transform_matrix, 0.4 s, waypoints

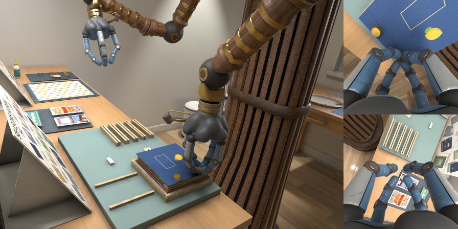R 525 -375 283, 1 50 -87, 94 -31 -17, 25, tips 0 -23 179, 22 0 179, 0 22 179, -22 0 179. L 479 206 93, 1 0 -100, 14 -99 0, 12, tips 0 16 179, 17 5 178, -3 -16 178, -15 -3 178. Base. Camera 979 675 531, -58 -72 -38, -80 59 10
right matrix: 0.349 0.937 0.006 0.525 0.810 -0.305 0.501 -0.375 0.471 -0.170 -0.865 0.283; gripper: 0.025; thumb: 0.000 -0.023 0.179; index: 0.022 0.000 0.179; middle: 0.000 0.022 0.179; ring: -0.022 0.000 0.179
left matrix: 0.990 0.143 0.006 0.479 0.143 -0.990 0.001 0.206 0.006 0.000 -1.000 0.093; gripper: 0.012; thumb: 0.000 0.016 0.179; index: 0.017 0.005 0.178; middle: -0.003 -0.016 0.178; ring: -0.015 -0.003 0.178
base: 0.000 0.000 0.000

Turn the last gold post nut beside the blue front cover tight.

right matrix: 0.349 0.937 0.007 0.525 0.809 -0.305 0.502 -0.375 0.472 -0.170 -0.865 0.283; index: 0.022 0.001 0.179; ring: -0.022 0.001 0.179
left matrix: 0.995 0.101 0.004 0.480 0.101 -0.995 0.002 0.206 0.004 -0.001 -1.000 0.093; gripper: 0.000; thumb: 0.000 0.002 0.171; index: -0.002 -0.002 0.168; middle: 0.007 0.003 0.166; ring: 0.001 -0.002 0.168
